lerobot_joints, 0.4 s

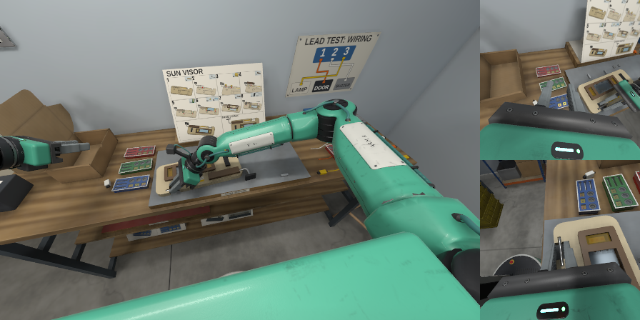R joints 85 18 -103 101 -83 32 -21, 496 154 54, -7 72 -69, 99 10 0, 16. L joints 104 88 -98 127 77 -43 -160, 558 365 240, 73 -34 -59, -42 -91 -1, 30. Torso joints 618. Base. Head -12 48. Camera 132 -14 558, 65 -14 -74, -20 -98 0
{"right_j1.pos": 85.0, "right_j2.pos": 17.5, "right_j3.pos": -103.5, "right_j4.pos": 100.8, "right_j5.pos": -82.6, "right_j6.pos": 31.6, "right_j7.pos": -20.8, "right_grip.pos": 15, "left_j1.pos": 104.3, "left_j2.pos": 88.2, "left_j3.pos": -98.2, "left_j4.pos": 127.0, "left_j5.pos": 76.9, "left_j6.pos": -42.8, "left_j7.pos": -159.6, "left_grip.pos": 27, "t1.pos": 618.5, "forward.pos": 0.0, "left.pos": 0.0, "turn_left.pos": 0.0, "pan.pos": -11.8, "tilt.pos": 47.9}

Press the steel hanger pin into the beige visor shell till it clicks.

{"right_j1.pos": 87.5, "right_j2.pos": 21.8, "right_j3.pos": -102.4, "right_j4.pos": 105.6, "right_j5.pos": -82.5, "right_j6.pos": 32.4, "right_j7.pos": -18.6, "right_grip.pos": 15, "left_j1.pos": 104.3, "left_j2.pos": 88.2, "left_j3.pos": -98.2, "left_j4.pos": 127.1, "left_j5.pos": 76.8, "left_j6.pos": -42.9, "left_j7.pos": -159.5, "left_grip.pos": 27, "t1.pos": 618.6, "forward.pos": 0.0, "left.pos": 0.0, "turn_left.pos": 0.0, "pan.pos": -11.8, "tilt.pos": 47.9}
